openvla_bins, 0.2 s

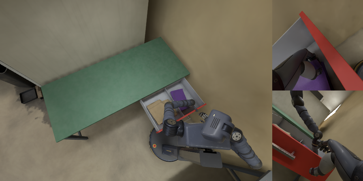R 707 298 1369, -34 -25 91, -36 -85 -37, 75, tips 15 2 124, 21 91 125, 4 92 125, -13 92 122, -27 90 109. L 659 201 1561, -22 47 85, -86 32 -40, 13, tips 16 -34 123, 21 -62 125, 4 -62 125, -12 -59 122, -28 -60 110. Base. Camera 2183, 1 -38 -92

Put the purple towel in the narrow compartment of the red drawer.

128 128 128 128 128 128 199 128 128 128 128 128 128 128 128 128 128 128 128 128 128 128 131 126 127 129 130 127 56 128 133 128 128 124 128 128 124 128 128 122 128 128 123 128 128 128 128
